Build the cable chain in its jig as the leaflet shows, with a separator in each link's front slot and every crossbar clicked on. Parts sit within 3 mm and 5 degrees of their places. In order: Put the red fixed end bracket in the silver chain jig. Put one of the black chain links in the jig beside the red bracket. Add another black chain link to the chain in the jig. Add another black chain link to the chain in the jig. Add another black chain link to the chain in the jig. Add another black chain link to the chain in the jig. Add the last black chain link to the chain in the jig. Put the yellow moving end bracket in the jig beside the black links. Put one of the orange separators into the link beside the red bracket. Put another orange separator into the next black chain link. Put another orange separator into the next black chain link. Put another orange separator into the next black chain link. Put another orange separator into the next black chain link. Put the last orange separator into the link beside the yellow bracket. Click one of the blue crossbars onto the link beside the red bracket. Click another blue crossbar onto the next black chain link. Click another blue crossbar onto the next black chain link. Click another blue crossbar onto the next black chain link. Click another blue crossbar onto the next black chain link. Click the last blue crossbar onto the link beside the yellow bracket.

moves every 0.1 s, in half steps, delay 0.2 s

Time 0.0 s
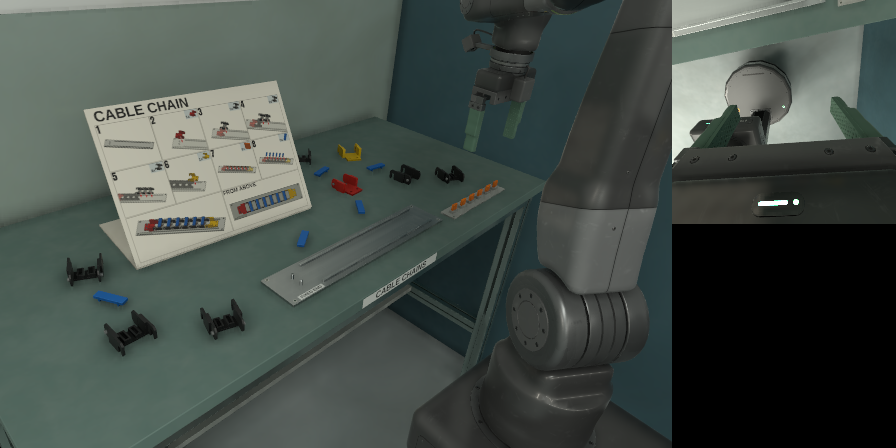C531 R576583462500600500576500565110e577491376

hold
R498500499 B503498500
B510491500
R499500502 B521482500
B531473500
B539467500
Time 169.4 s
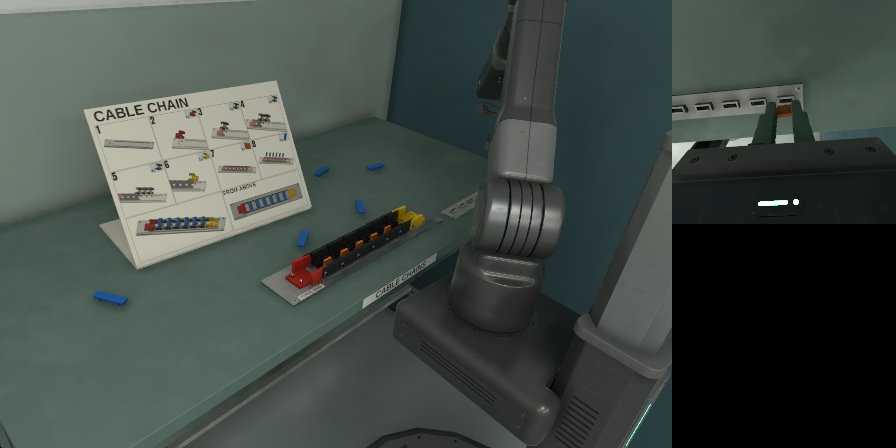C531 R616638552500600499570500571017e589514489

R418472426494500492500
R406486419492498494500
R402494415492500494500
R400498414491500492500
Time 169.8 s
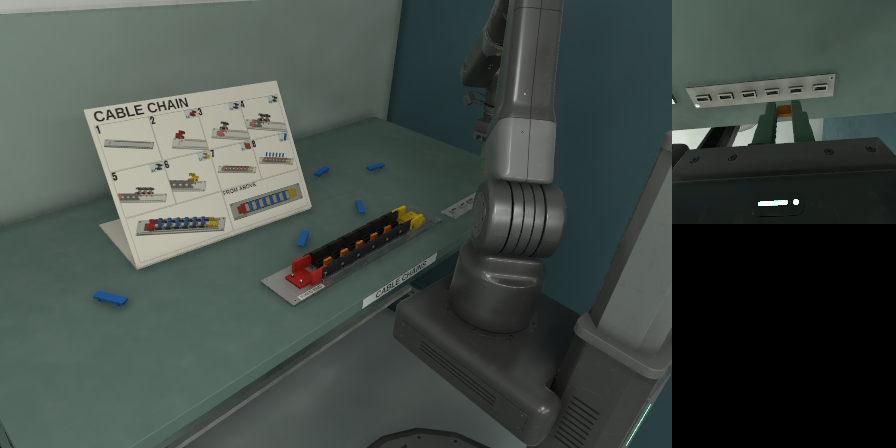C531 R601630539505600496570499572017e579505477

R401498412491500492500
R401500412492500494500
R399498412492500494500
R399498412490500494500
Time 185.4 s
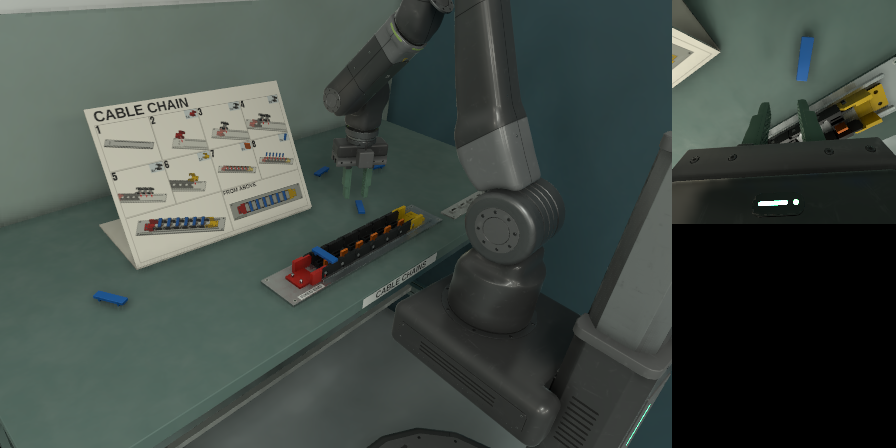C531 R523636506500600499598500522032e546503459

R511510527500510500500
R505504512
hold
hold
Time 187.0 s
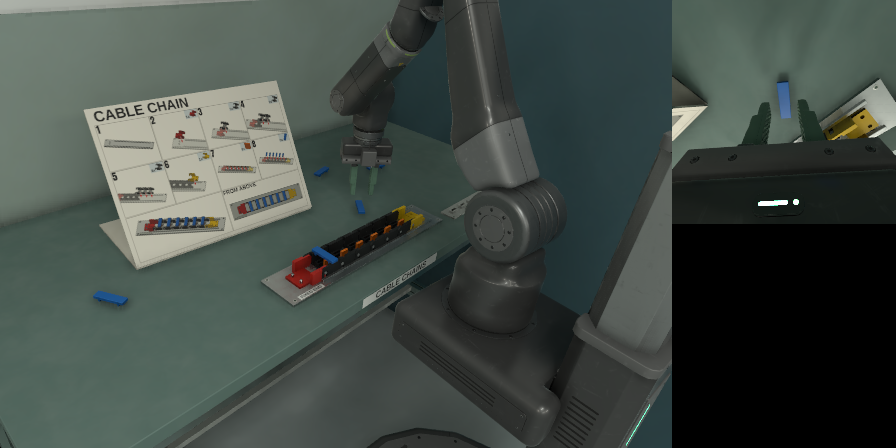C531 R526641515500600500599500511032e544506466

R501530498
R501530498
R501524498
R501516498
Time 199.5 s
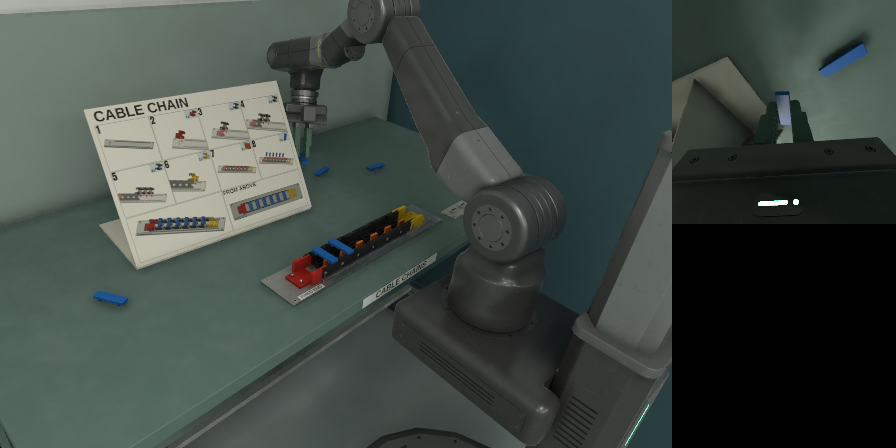C531 R493632543502593463591514539015e529531489

R577498402498484496500
R569498396497484497500
R560498391498484499500
R550498388500484497500
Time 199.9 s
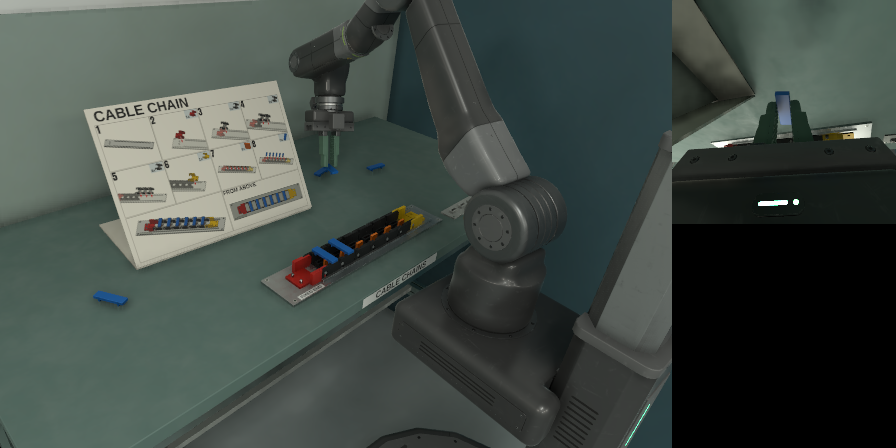C531 R510631524507593463586513549015e536517478

R538498383498484496500
R528498380497482497500
R518498379498482499500
R510500383498484499500
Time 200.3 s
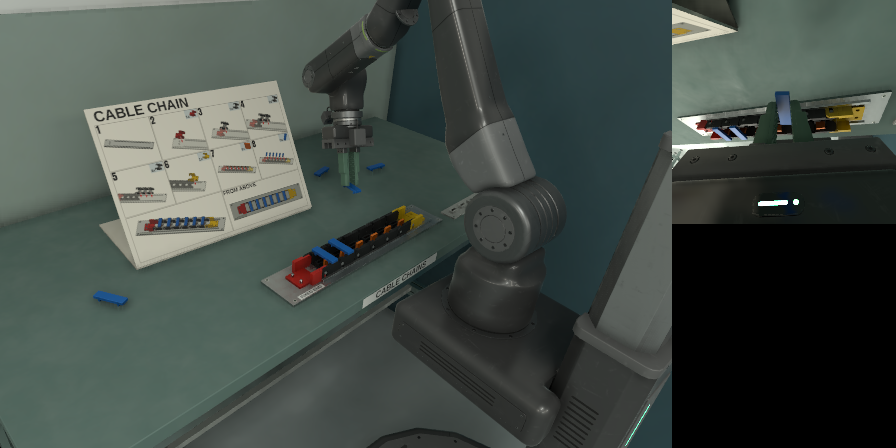C531 R520631500513592463580512559015e540507464

R504504396498486499500
R499510413498488499500
R498518433498490499500
R497524453498492499500
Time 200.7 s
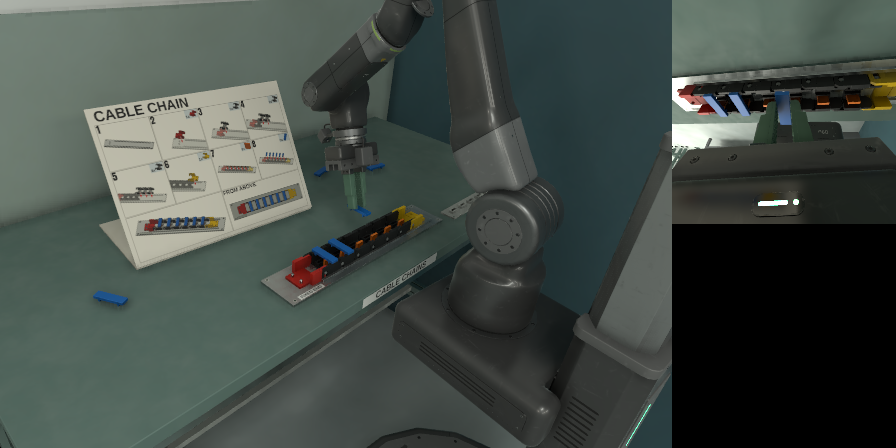C531 R522632476519592465572511568015e540502452

R498524475
R498522490
R500516497
R501510498
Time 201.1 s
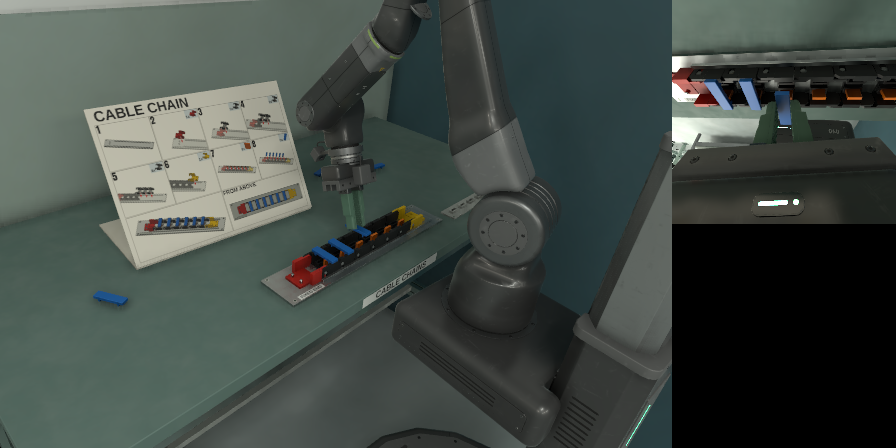C531 R521637468521591465569511571015e536504451

hold
hold
hold
R502498501505502504500
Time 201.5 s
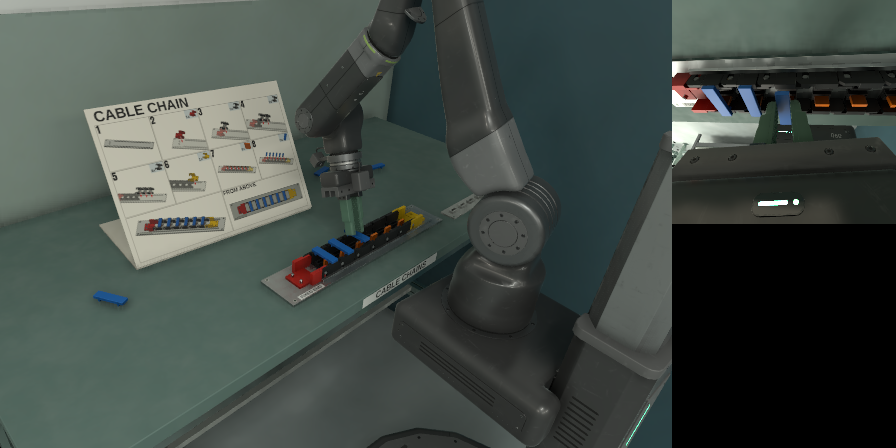C531 R521639468521591465569511571015e535504451

R503498503506502508500
R503500500
R503506500
R501508498
R501506498
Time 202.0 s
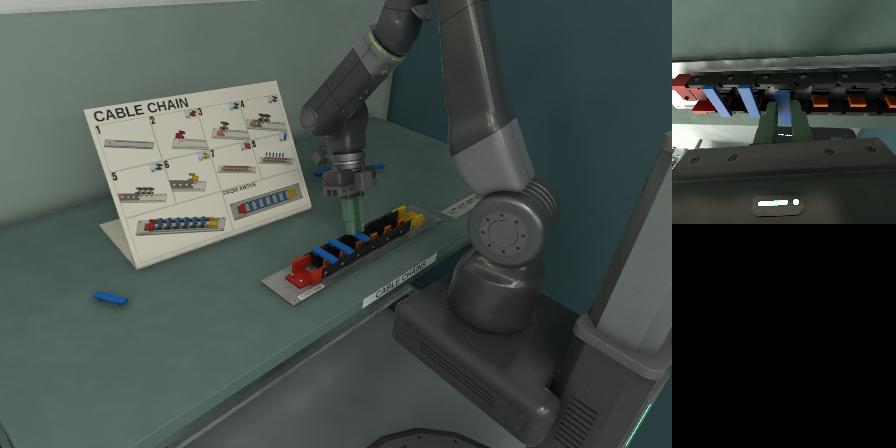C531 R521639468517593467569512571015e537503451

R500502500502500501500
R499502502503500503500
R500504500506500505500
R504506498506500505500
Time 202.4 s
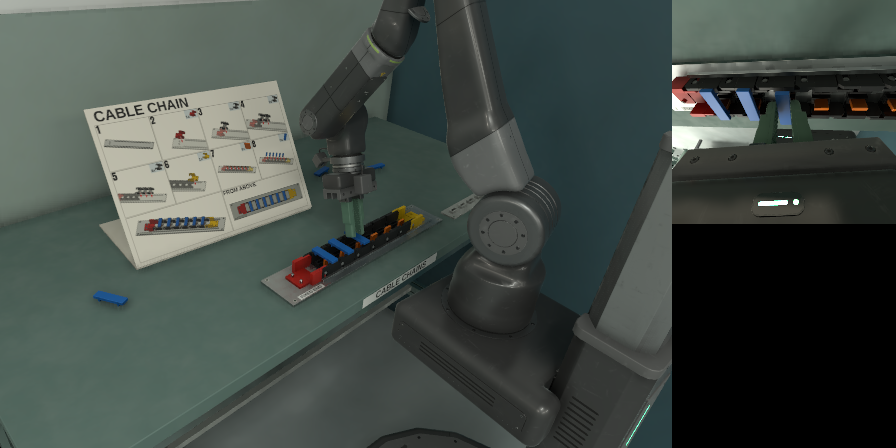C531 R521640468517593468569512571015e536504451

R504508498505500504500
R501510498
R501512498
R501514498
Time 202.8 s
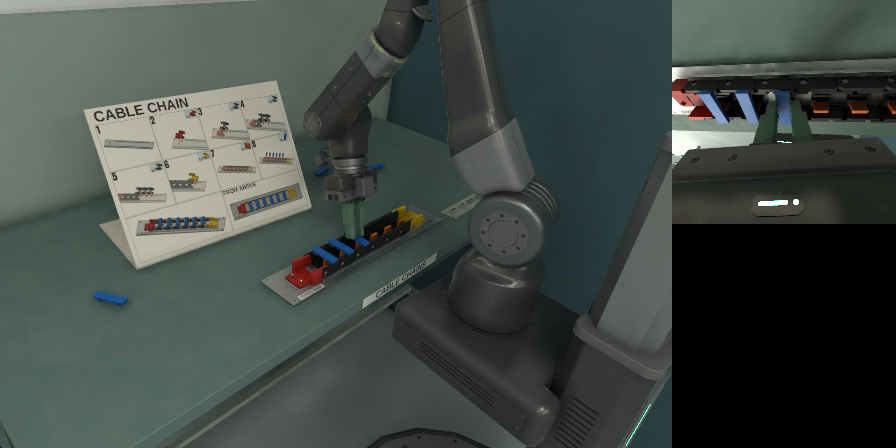C531 R521641468514595471569511571015e537503450

R501514498
hold
hold
R501508498
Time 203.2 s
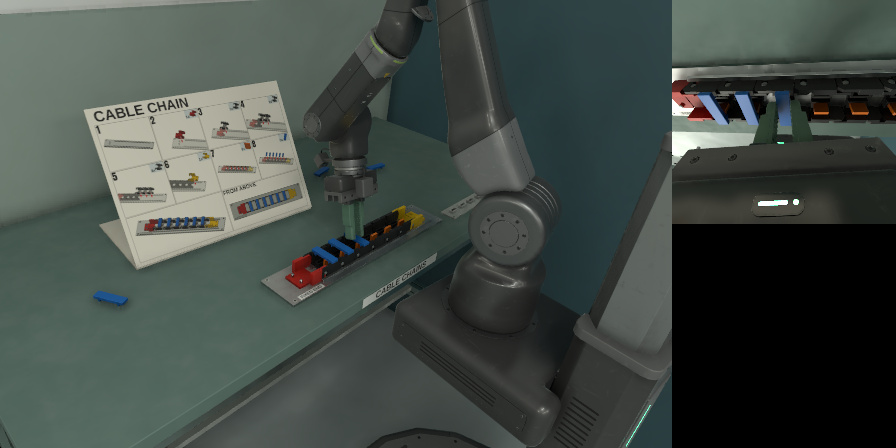C531 R521642468514595471569511571015e536503450

R501502498500500500517
hold
hold
hold
R501500498
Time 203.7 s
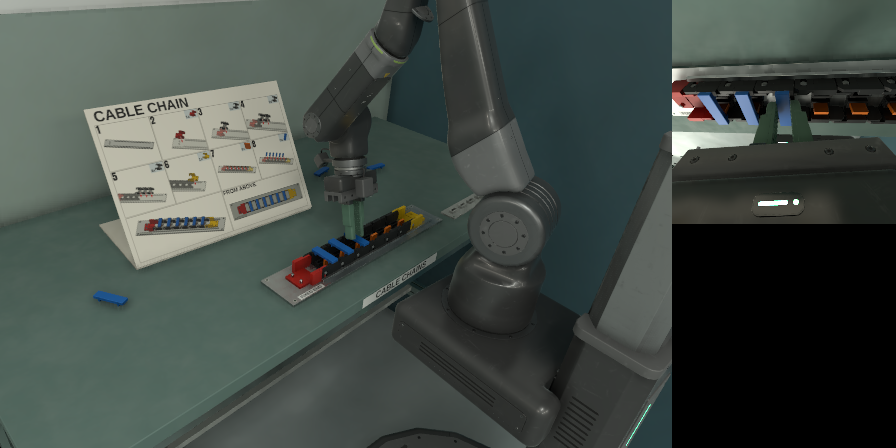C531 R521642468515595471569511571032e536503450

R501498498
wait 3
R501490498
R501480498
R500464503502502501500
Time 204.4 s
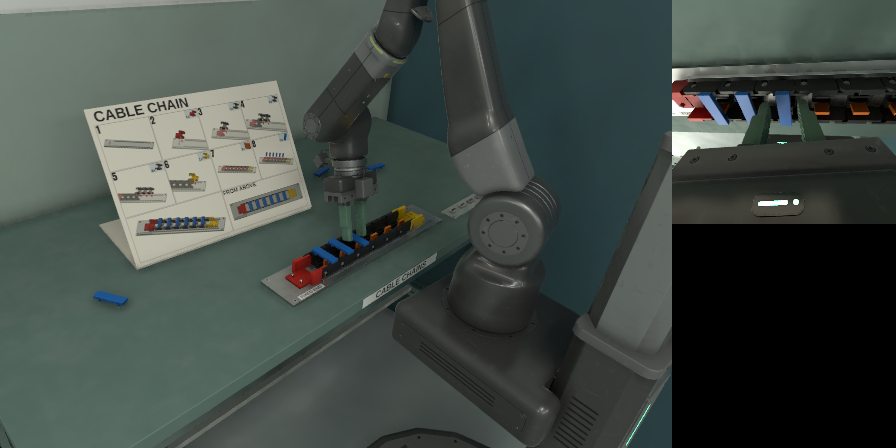C531 R521642468515595471569511571032e537503450

R498454512502506501500
R496458530503512503500
R490468552503520503500
R484482578506532502500
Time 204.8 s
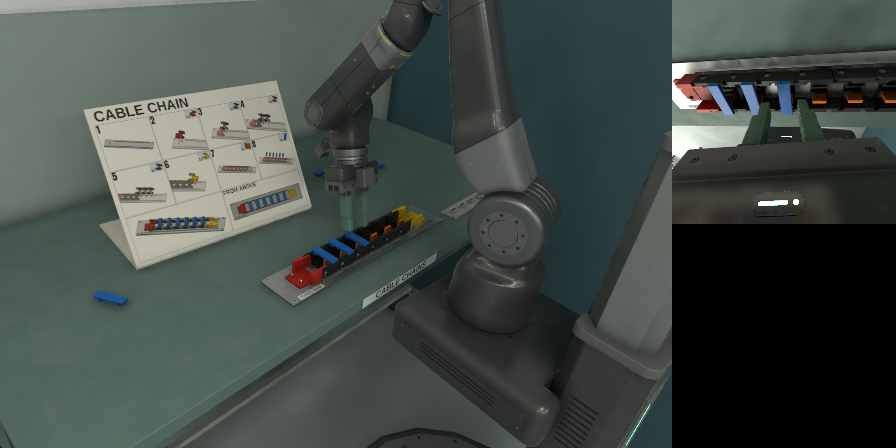C531 R521634470513595472571511569032e544499447

R480494598510540503500
R477500611512546502500
R475500617513548500500
R475500620513548500500
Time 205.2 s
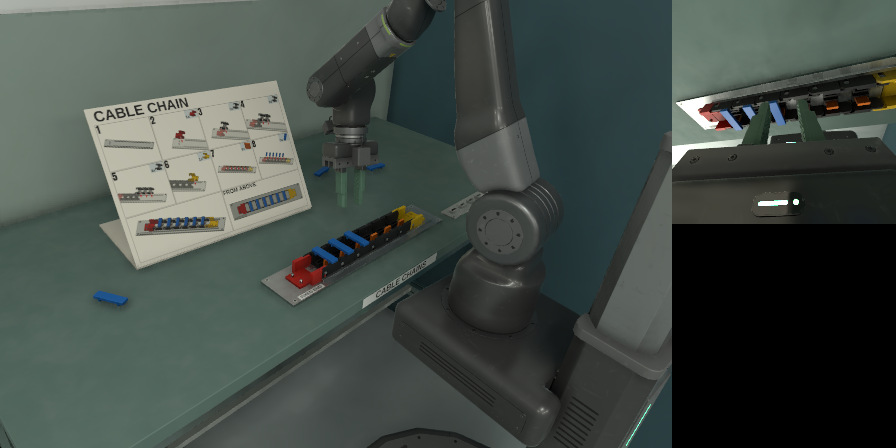C531 R517631488504597475586510550032e544502455

R478502620514548499500
R479502621514550499500
R478502620515550497500
R479506621514548496500
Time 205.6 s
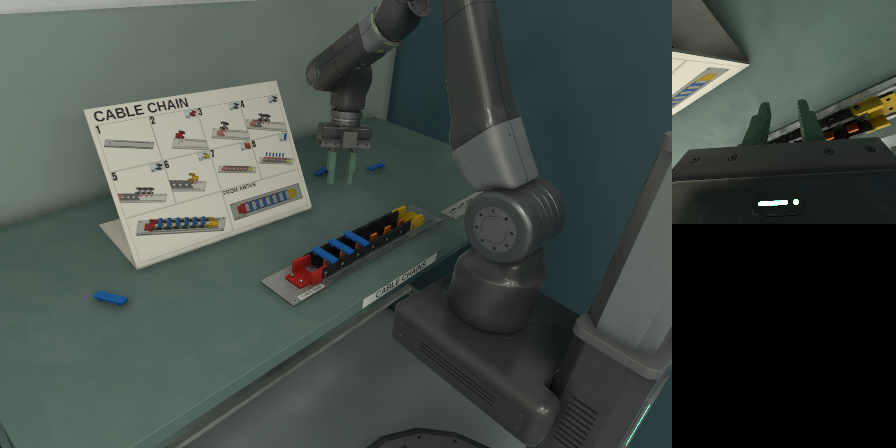C531 R511631513497599483598506517032e542507467

R479514618512548495500
R480524614511548493500
R482530605511548493500
R485528589509542495500
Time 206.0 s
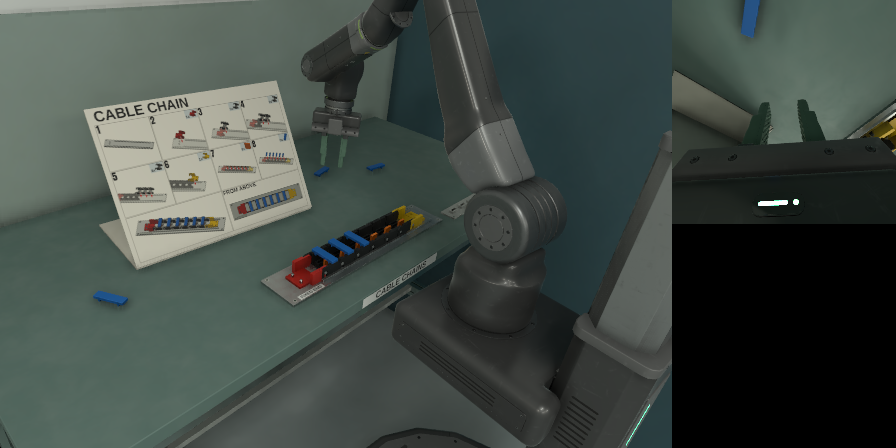C531 R507633539496600493598502481032e537517479

R488524571508534496500
R493516546505524497500
R495510527504514498500
R498502512503506500500
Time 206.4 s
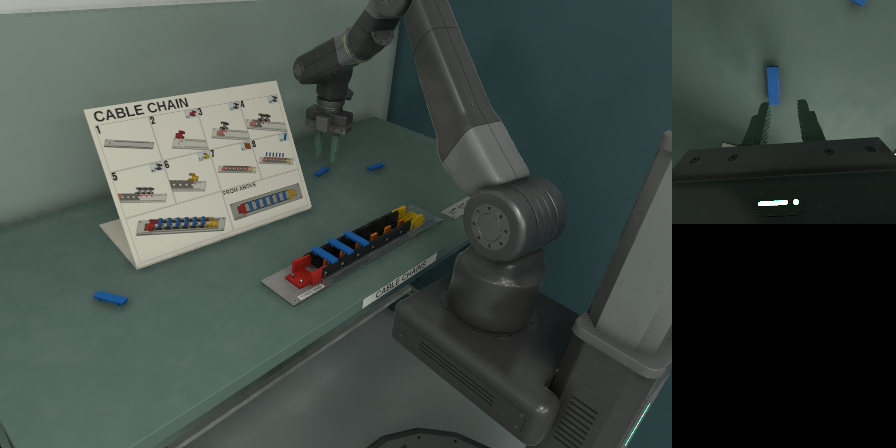C531 R503639557499600499589500454032e533527489

hold
hold
R500500497
hold
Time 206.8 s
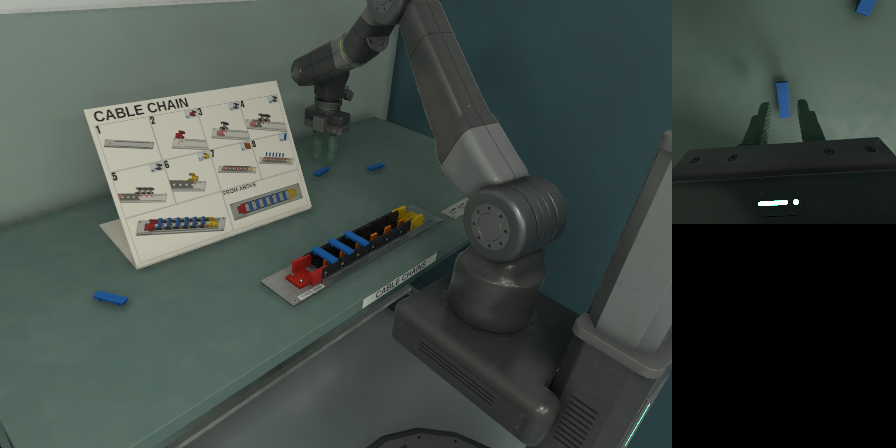C531 R503640560500600500587500450032e533528489

hold
R500504497
R500510497
R500520497
R498526499500498500500
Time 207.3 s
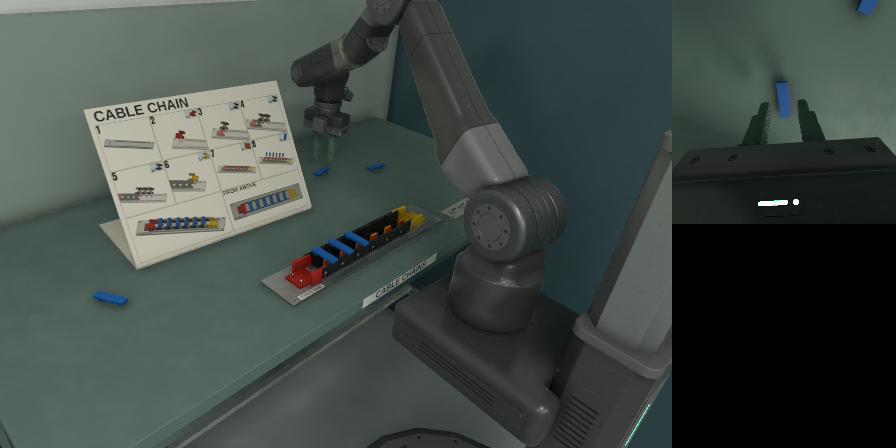C531 R503641560500600500587500450032e532529490

R500530497
R501528498
R501522498
R501516498
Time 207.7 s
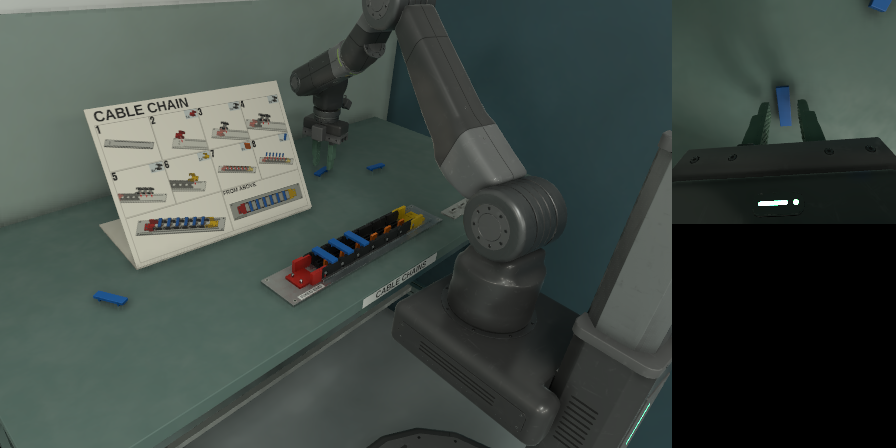C531 R503647560500600500587500451032e531532492

hold
hold
R500498500500500500468
hold
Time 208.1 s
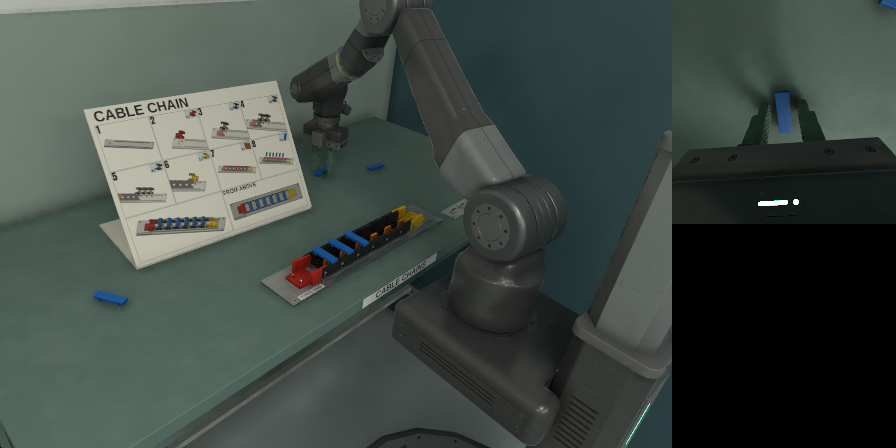C531 R503649560500600500587500451032e530533492

hold
hold
hold
hold
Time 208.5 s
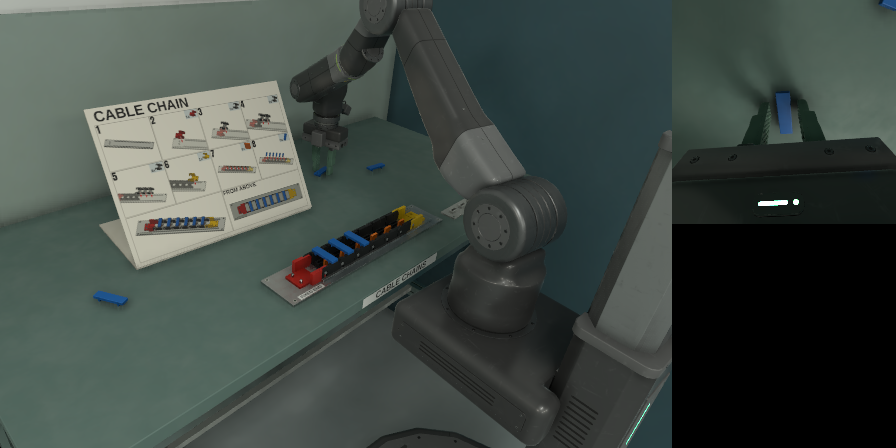C531 R503649560500600500587500451016e530533493

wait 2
R500488497
R501478496
R502460494500498500500
R505446488500496500500
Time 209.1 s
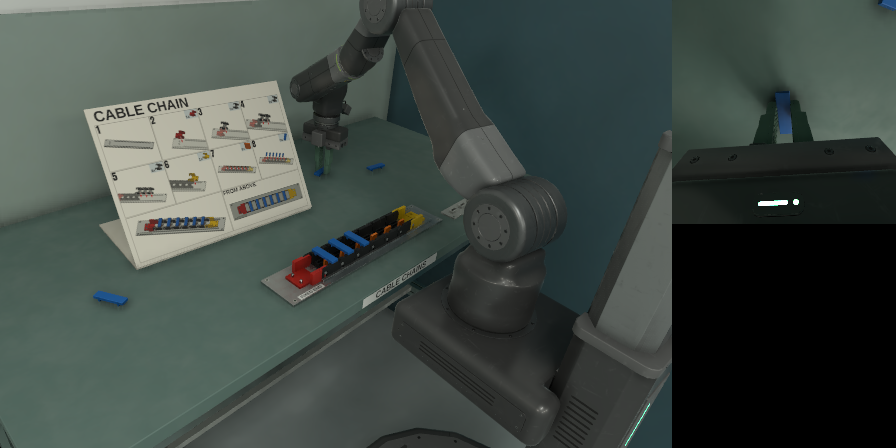C531 R503648560500600500587500451015e531532492

R510440469500488500500
R517444446500478500500
R524456418498466499500
R531468398497456500500
